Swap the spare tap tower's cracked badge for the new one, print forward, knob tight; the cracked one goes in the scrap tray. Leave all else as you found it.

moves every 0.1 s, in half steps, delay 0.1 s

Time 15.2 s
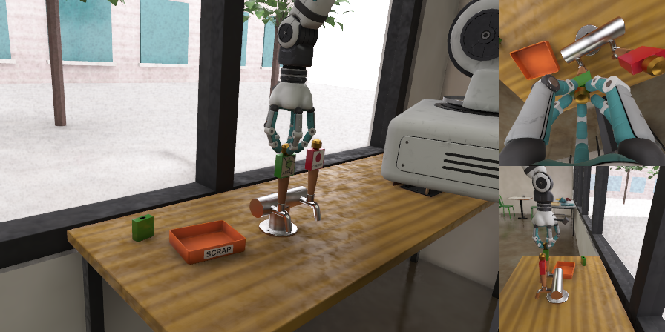C516 R527553479500600500578500437030t500477646i521493646m514519647r487518647l477492647e566410430

R501498499500482500500t500505500i496501500m497496500r503496500
R501498499500448500500t500505500i496502500m497496500r503496500l505502500
R503498500500414500500t500500499i500501500m500499500r500500499l505502500
R503498500500400500500t500504498i495501497m497495497r504495497l505502497
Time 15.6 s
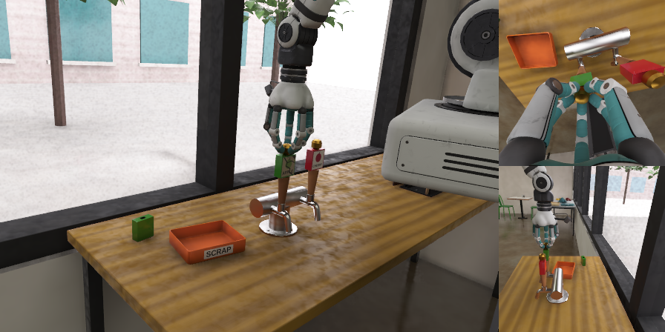C516 R527553479500600500593500462023t500481647i518494647m511516648r489516648l481494647e566410430

R503498500500398500500t500512493i484505490m490485490r511486490l516505490
R503498500499398501500t500519489i474508483m484477482r517478483l525509482
R503496500499396501500t500521487i472508481m483476480r518476480l527510480
R503494500500396500500t500520488l526511481
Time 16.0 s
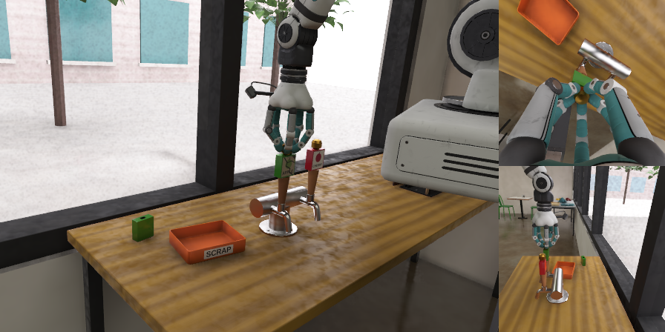C516 R527553479500600500592500539019t500482646i517495646m511514646r490514646l483493646e566410430

R503494500500398500500
R503494500500398500500m483478481
R503494500499396501500
R503494500499396501500
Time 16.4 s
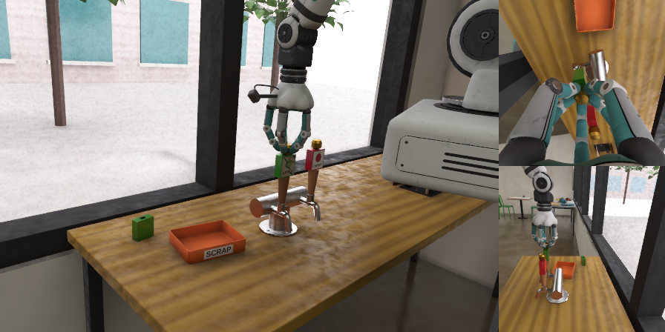C516 R527553479501600500537500593019t500483646i517495646m511514646r490514646l483493646e566410430

R503494500500398500500
R503492500500398500500
R503492500500396500500i473506482r517478481l525512482
R503492500500396500500
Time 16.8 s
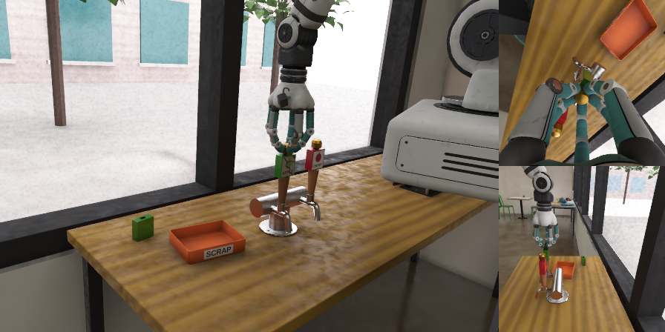C516 R527553479500600500460500592019t500483646i517495646m511514646r490514646l483493646e566410430

R503492500500396500500
R503492500499398501500
R503492500500398500500
R503492500500396500500
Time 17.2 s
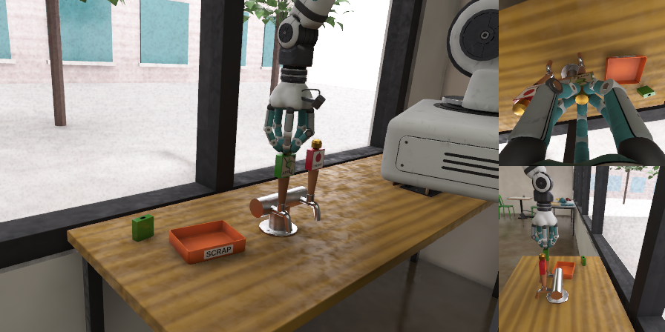C516 R527553479500600500407500536019t500483646i517495646m511514646r490514646l483494646e567410430

R503492500500396500500
R503492500500398500500
R503492500500398500500
R503490500500396500500
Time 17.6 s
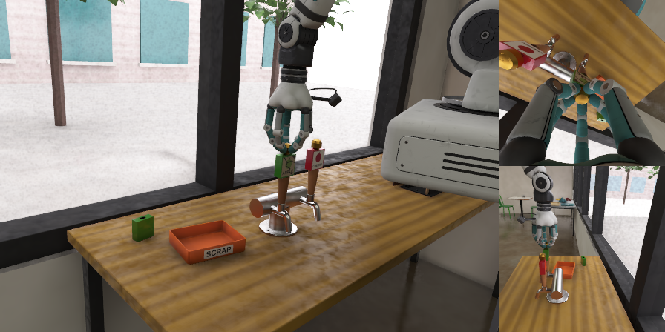C516 R527553479500600500409500458019t500483646i517495646m511514646r490514646l483494646e567410430

R503490500500396500500m481478481l525512481
R503490500500396500500
R503490500500396500500
R503490500500398500500
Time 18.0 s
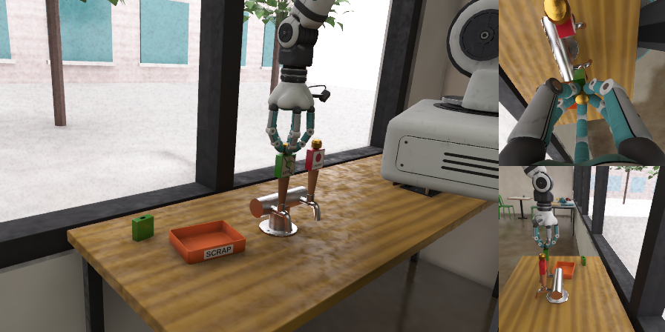C516 R527553479500600500466500406019t500483646i517495646m511514646r490514646l483494646e567410430

R503490500500398500500
R503490500501398501500
R503490500501424501500
R503490500500466500500
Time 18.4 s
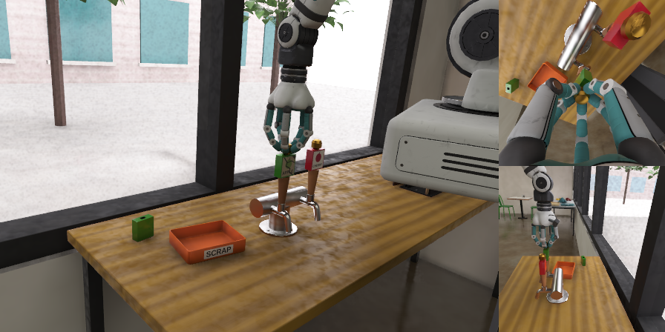C516 R527553479500600500540500408019t500483646i516495646m511514646r490514646l483494646e567410430

Ri473505481l525513481
hold
Rt500518489i474506483m482479482r517478482l524512483
Rt500509496i487503493m491489493r509489493l512506493
R501492499t500499500i500501500m499500500r500499500l501500500
R501494499500502500500i501500500m500501500r500500499l499500500
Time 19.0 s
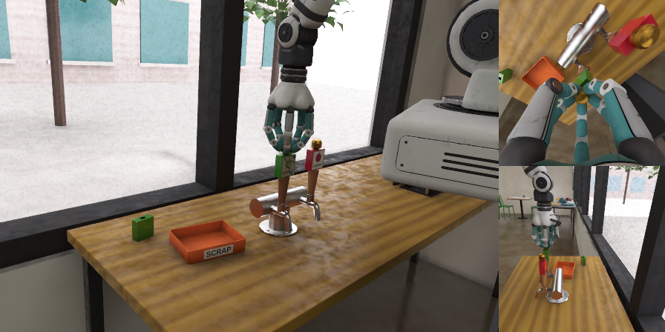C516 R527553479500600500547500412019t500482646i517495646m511514646r490514646l483494646e567410430

R503496500500504500500m500500499r500500499
R503498500500506500500t500500499i500500499m500500499r500500499l500500499
R501500499500510500500t500499499i501500499m500501499r500500499l500500499
R501500499500536500500t500495499i505498499m503504499r497504499l496498499
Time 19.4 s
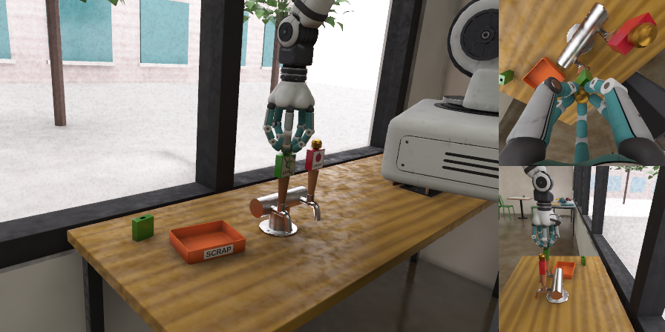C516 R527552479500600500545500411024t500480646i519494646m512516647r488516647l481493647e567410430

R503498500500574500500t500492500i508497500m505507500r495507500l492498500
R504498499500596500500m504506500r495506500l494498501
R503498497500602500500t500497501i504499501m502503501
R501498499500604500500r499501500
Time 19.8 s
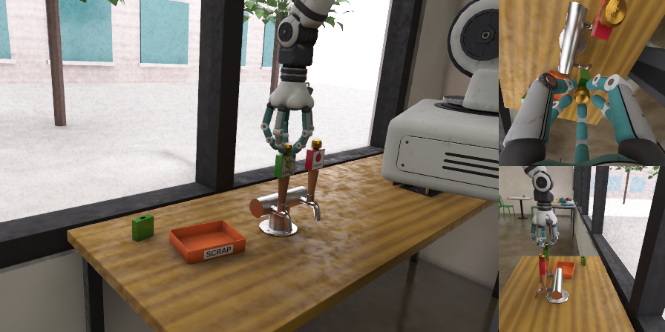C516 R527552479500600500498500400037t500473646i525492646m516522646r485522646l475491646e567410430

R503498500500604500500
R503500500500604500500
R501500499500602500500
R501498499500602500500
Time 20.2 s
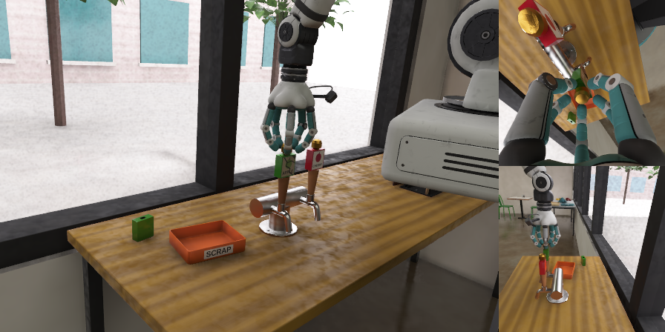C516 R527552479500600500427500432039t500473646i526492646m516522647r483523646l474491647e567410430

R503498500500604500500
R503498500500604500500
R503498500500602500500
R501498499500602500500
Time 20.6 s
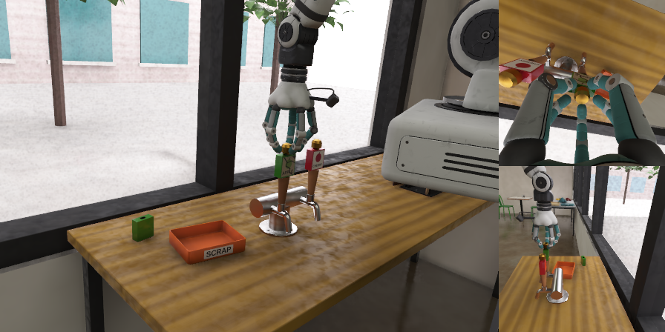C516 R527552479500600500400500505039t500473646i526492646m516522647r483523646l474491647e567410430

R501498499500602500500
R503498500500602500500
R503498500500604500500
R503498500500604500500
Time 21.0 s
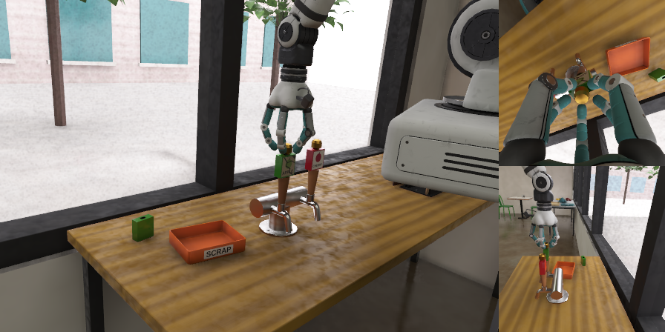C516 R527552479500600500432500574039t500473646i526492646m516522647r483523646l474491647e567410430

R501498499500602500500
R501500499500602500500
R503500500500604500500
R503498500500604500500
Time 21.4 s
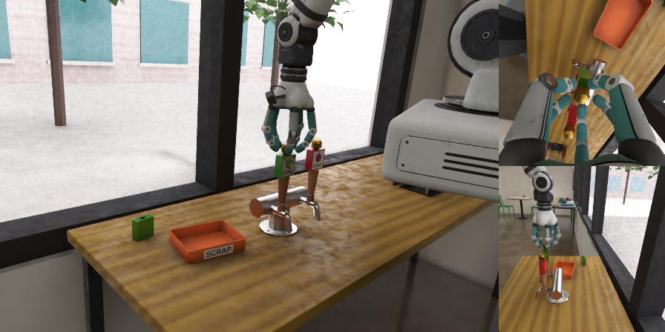C516 R527552479500600500505500600039t500473646i526492646m516522647r483523646l474491647e567410430

R503498500500602500500
R501498499501602501500
R501498499501604501500
R503498500500604500500
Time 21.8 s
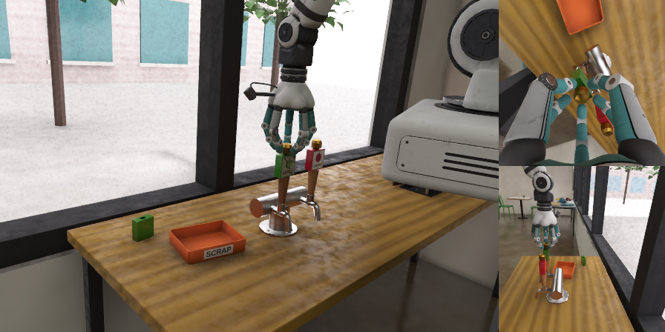C516 R527552479500600500575500566039t500473646i526492646m516522647r483523646l474491647e567410430

R503498500500602500500
R501498499500602500500
R501498499500602500500
R503498500500604500500
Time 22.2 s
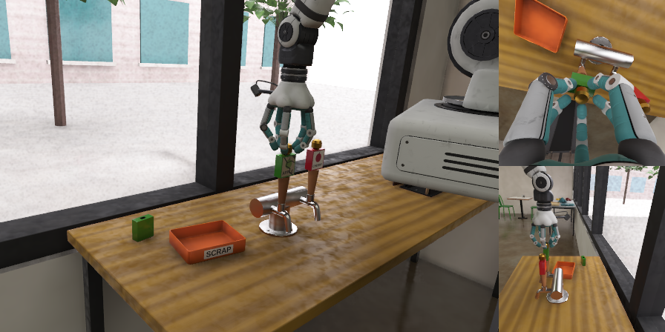C516 R527552479500600500600500493039t500473646i526492646m516522647r483523646l474491647e567410430

R503498500500590500500
R503498500500550500500
hold
R501500499
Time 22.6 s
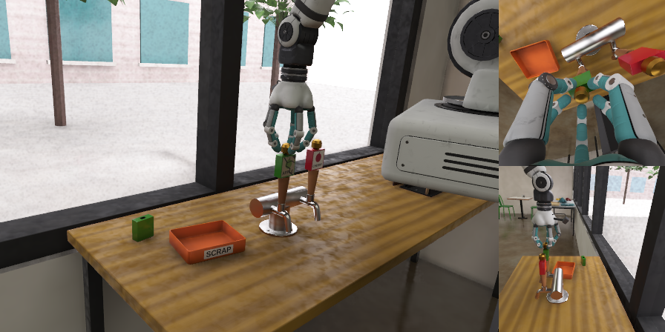C516 R527552479500600500577500437039t500473646i526492646m516522647r483523646l474491647e567410430

R501500499500500500500
hold
hold
Rt500502500i498500500m498498500r501499500l503501500
R503498500500498500500t500505500i495501500m497496500r503497500l505502500
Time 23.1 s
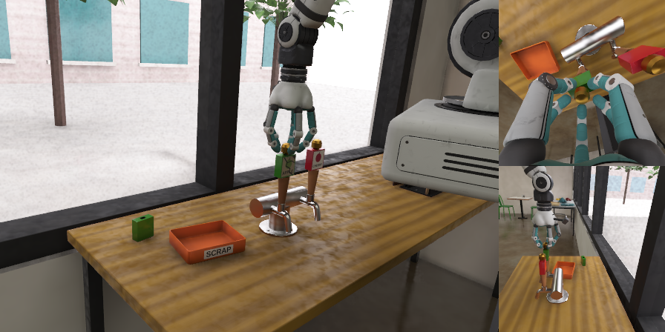C516 R527552479500600500577500436039t500473646i526492646m516522647r483523646l474491647e567410430

Rm497496500l505502500
R503498500500496500500t500505500i495501500m497495500r502496500l505502500
R501498499500492500500t500505500i495502500m497495500r502496500l505502500
R501498499500482500500t500505500i495502500m497495500r502496500l505502500
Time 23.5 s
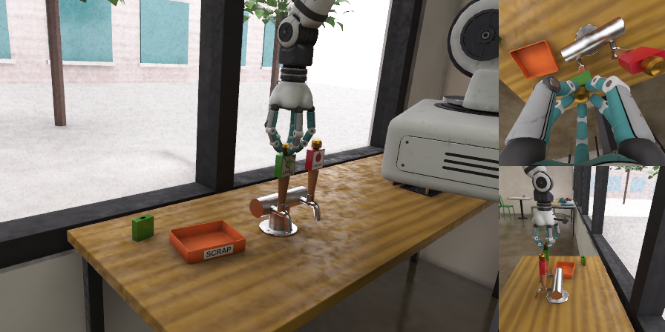C516 R527552479500600500579500438029t500479646i521493647m513518647r486519646l480493647e567410430

R503498500500448500500t500505500i495502500m496495499r503496500l506502499
R503498500500414500500t500499500i495502500m499499499r503496500l501501499
R501498499500400500500t500501499i499500499m498498499r501500500l503501499
R503498497499398501500t500509495i489503494m493489493r506492494l513505493
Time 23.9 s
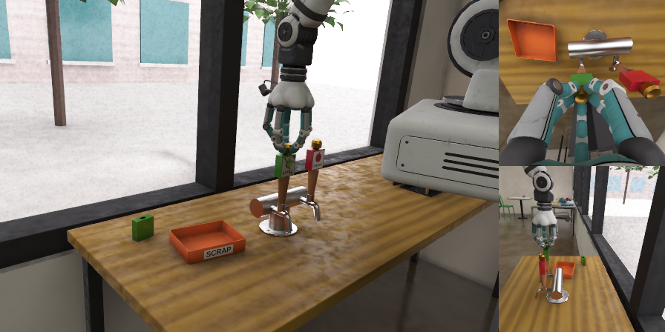C516 R527552479501600500598499481024t500480647i518494648m511516648r488516647l481494648e567410430

R504498499499398501500t500518491i479506486m486480486r512483487l523508486
R503498500501396501500t500523486i471509479m481474478r517477480l530510478
R503496500501396501500m482475479r516478482l529510479
R503494500500398500500t500521487i473509481
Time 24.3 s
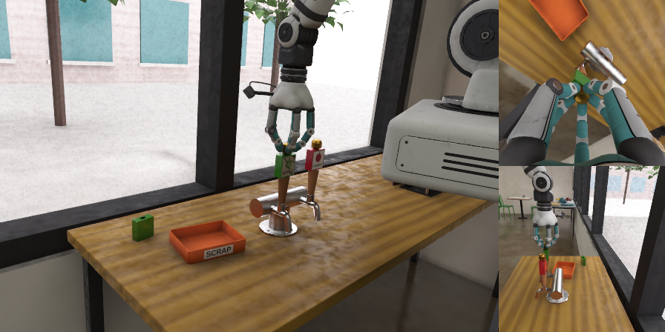C516 R527553479500600500582500557019t500483646i516494646m510514647r490515645l483495647e567410430

R503494500500398500500r514477483
R503494500500396500500l529508480
R503494500500396500500
R503494500500396500500
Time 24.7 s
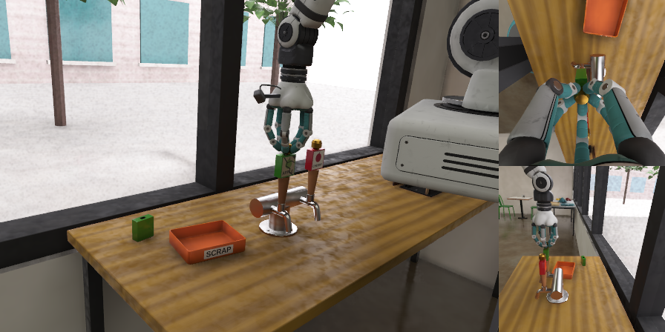C516 R527552479500600500518500598019t500483646i516494646m510514646r490515645l483495647e567410430

R503494500500398500500
R503494500500398500500
R503494500500396500500
R503492500500396500500
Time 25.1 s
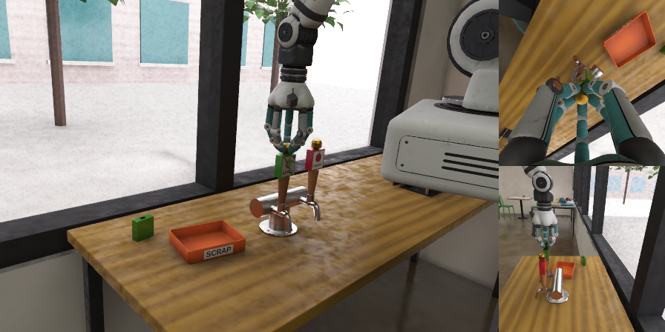C516 R527552479500600500442500582019t500483646i516494646m510514646r490515645l483495647e567410430

R503492500500398500500i474510481m484475480r513477483l529508479
R503492500500398500500
R503492500500396500500
R501492501500396500500
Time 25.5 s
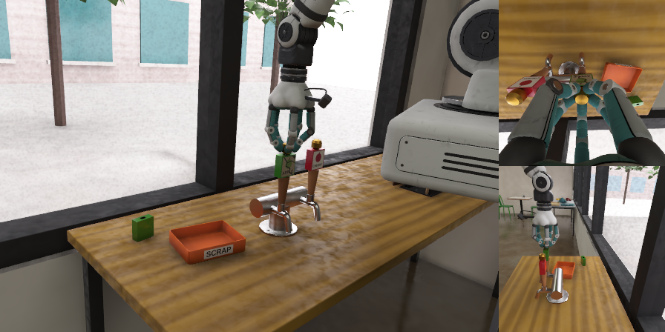C516 R527552479500600500401500516019t500483646i516495646m510514647r489515645l483494647e567410430

R501492501499396501500
R501492501499398501500
R503492500500398500500
R501492499500396500500
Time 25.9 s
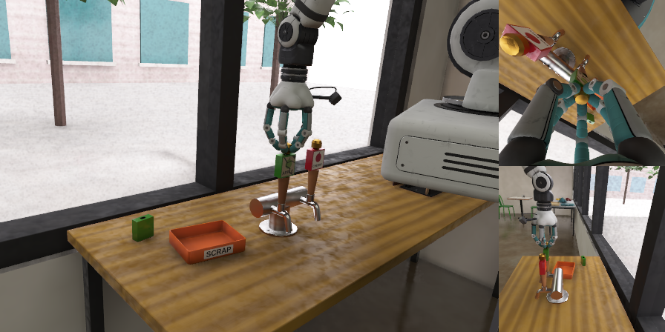C516 R527552479500600500419500441020t500483646i516495646m510514647r489515645l484494647e567410430

R501492499500396500500
R503490500500398500500
R501490499500398500500
R501490499500396500500
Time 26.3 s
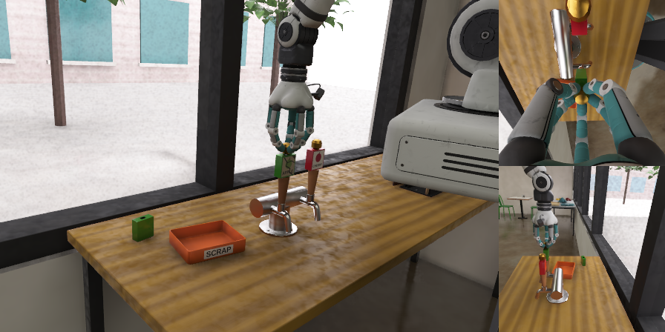C516 R527552479500600500485500401019t500483646i516495646m510514647r489515645l483494647e567410430

R501490499499396501500
R501490499499424501500m485474480r513476483
R501490499500468500500
hold
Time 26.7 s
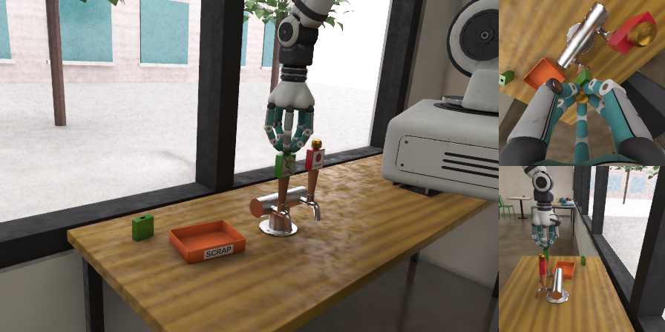C516 R527552479500600500547500412019t500482646i516495646m510514647r489515646l483494647e567410430

hold
R501492499t500515492i481507488m489481487r509483489l522507487
Rt500505498i494502497m496494497r503495497l507502497
R501494499500502500500t500499500i501500500m500501500r499500500l499500500
R501496499500504500500
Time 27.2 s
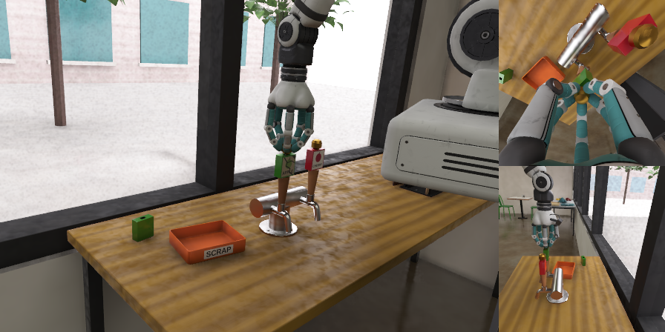C516 R527552479500600500547500412021t500482647i517494647m511515647r489516646l483494647e567410430

R501498499500508500500t500499499i500500499m500500499r500500499l500500499
R501498499500518500500i500500499m500500499r500500499l500500499
R501500499500550500500t500497499i502499499m501502499r498502499l498499499
R504498499500584500500t500493500i507498499m504506499r495506500l492497499
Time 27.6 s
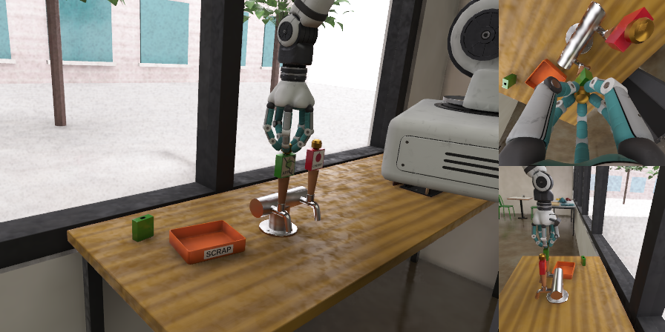C516 R527552479500600500535500406025t500480646i519493647m512517647r488517646l481494647e567410430

R504498499500600500500i509498500m505508499r495507501l492497500
R501498499500604500500i507499500m504505500r497505501l494498500
R501500499500602500500i503499501r499501501
R503500500500602500500
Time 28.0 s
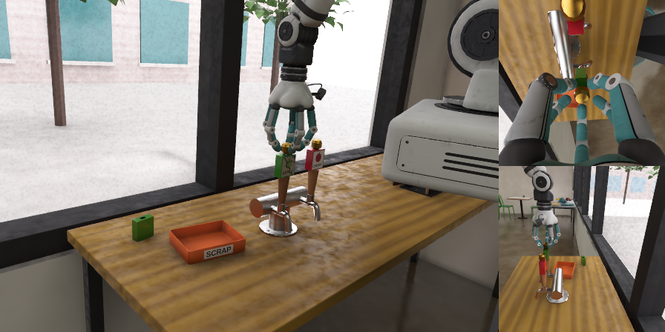C516 R527552479500600500461500408039t500473646i527492646m516523646r484523646l474491646e567410430

R503498500500602500500m500499500
R503498500500602500500i499500500
R501498499500602500500
R501498499500602500500
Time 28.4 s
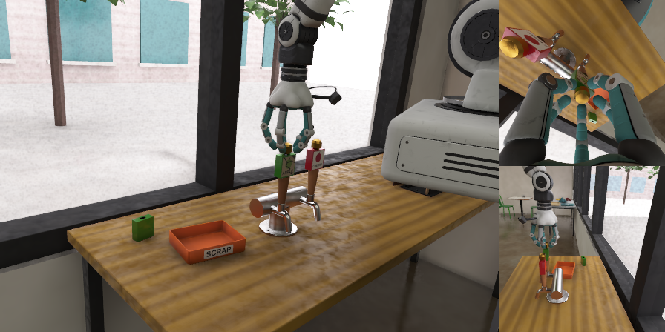C516 R527552479500600500407500462039t500473646i527491647m516522646r484522647l474491646e567410430

R503498500500602500500
R503498500500604500500
R503498500500604500500
R501498499500602500500
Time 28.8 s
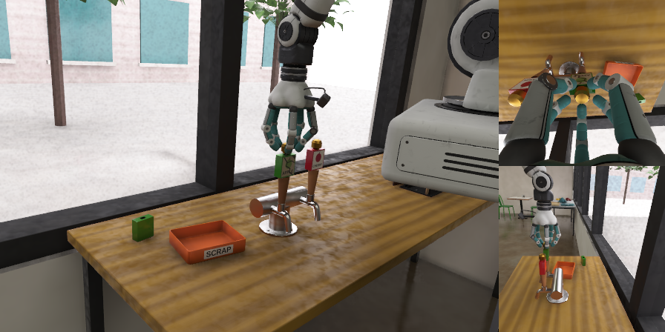C516 R527552479500600500408500540039t500473646i526491647m516522646r484522647l474491646e567410430

R501500499500602500500
R503500500500602500500
R503498500500602500500
R503498500500602500500
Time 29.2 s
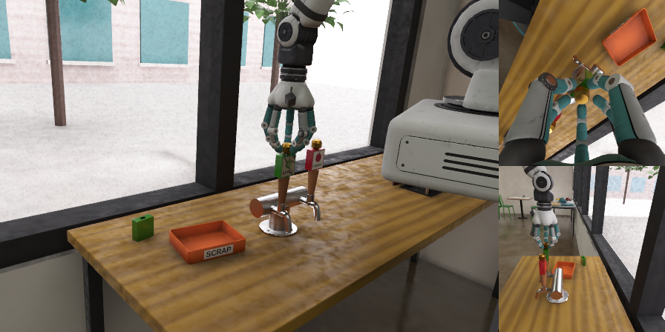C516 R527552479500600500463500593039t500473646i526491647m516522646r484522647l474491646e567410430

R501498499501602501500
R501498499501602501500
R503498500500602500500
R503498500500602500500
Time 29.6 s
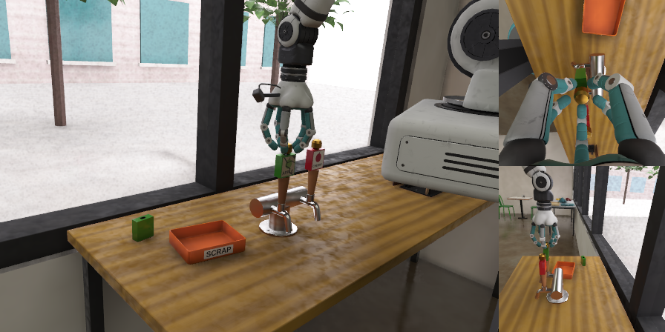C516 R527552479500600500540500592039t500473646i526491647m516522646r484522647l474491646e567410430

R503498500500598500500
R501498499500564500500
hold
hold
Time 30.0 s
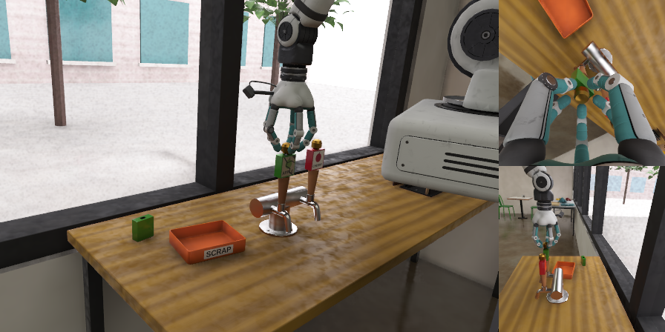C516 R527552479500600500583500555039t500473646i526491647m516522646r484522647l474491646e567410430

hold
Rt500503500i497501500m498498500r502497500l502501500
Rt500505500i495502500m497497500r503496500l504502500
R504498499500498500500r503496500
R504498499500496500500t500505500i495502500m497497500r503496500l504501500
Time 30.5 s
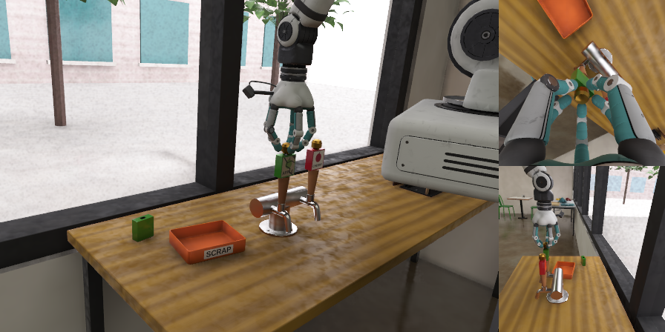C516 R527552479500600500583500556033t500476646i523492647m515520646r485520647l476492646e567410430

R503498500500492500500t500505500i495502500m498496500r503496500l504501500
R503500500500482500500i495502500m498496500r503496500l504501500
R503500500500450500500t500499500i495502500m498496500r503496500l504501500
R503498500499416501500i499500499m497496500r504495499l505501500
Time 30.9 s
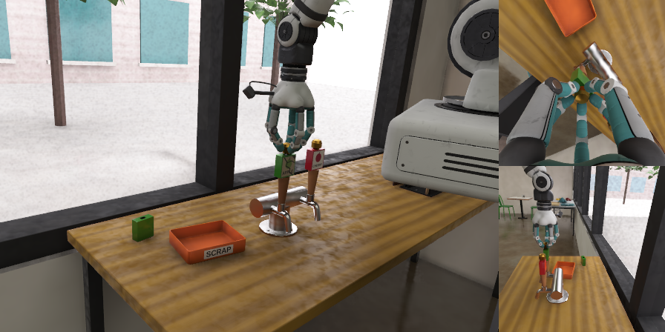C516 R527552479500600500575500566024t500480647i519494647m512517646r488516647l480494646e567410430

R501498499499400501500t500499500m500501500r501499499l505502500
R501498499500398500500t500508497i488503494m494492495r507491494l509503495
R501498499500398500500t500517492i477507487m488483487r513483486l519507487
R501496499500396500500t500522487i469509479m482476480r518475479l527510479
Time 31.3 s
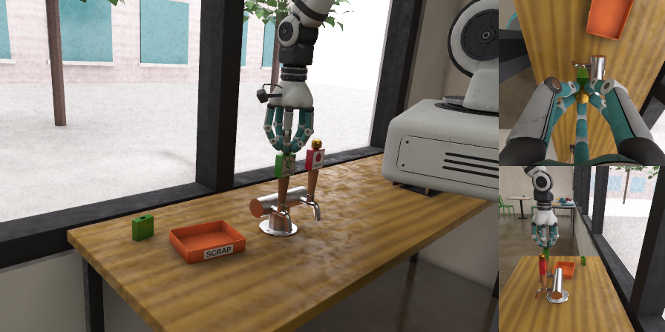C516 R527552479500600500510500599021t500481646i518495647m511516646r489514647l483494647e567410430

R501494499500396500500
R503494500500398500500t500519488r518476479l525510481
R503494500499398501500r519476479
R503492500499398501500i471507480
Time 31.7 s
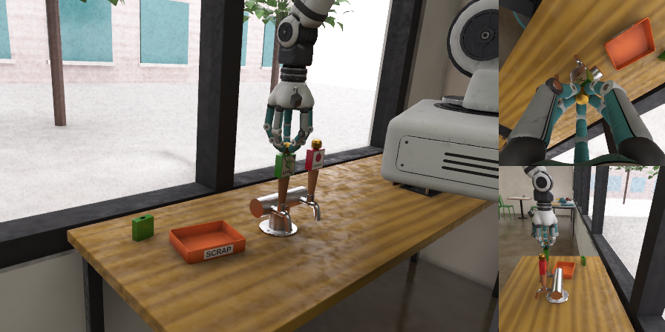C516 R527552479500600500436500577019t500483646i517496646m510515646r489513646l484493646e567410430

R501492499500398500500
R501492499500398500500l524512482
R501492499500398500500
R501492499500396500500
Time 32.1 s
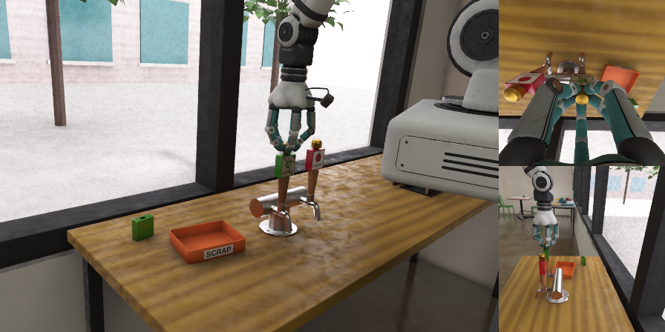C516 R527552479500600500400500509019t500483646i517496646m510515646r489513646l484493646e567410430

R501492499500396500500
R503498500500398500500
R503500500500398500500
R503498500500398500500
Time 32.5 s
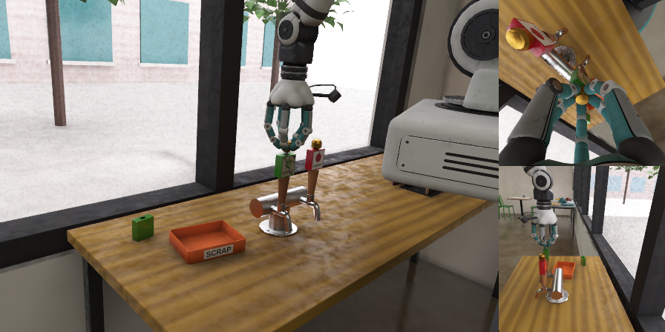C516 R527551479500600500423500436019t500483645i517496646m511515646r489514646l484494646e567409429

R501498499500398500500
R501498499500398500500
R503498500500398500500
R503498500500398500500i471506480m483478482r519477479l523513483
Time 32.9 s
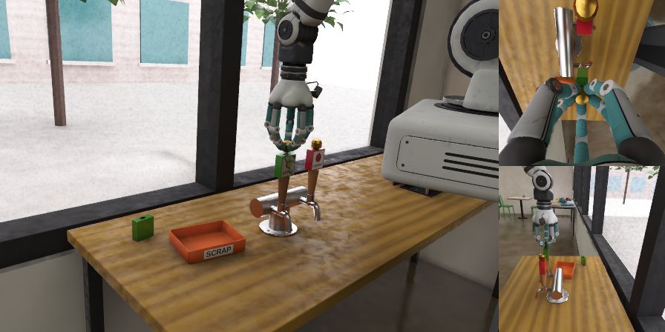C516 R527551479500600500491500400019t500483645i517496646m511515646r489514646l484494646e567409429

R503498500499402501500
R503498497499436501500
R503498497500478500500
Rt500516490i473506482m483481484r517478482l521511485
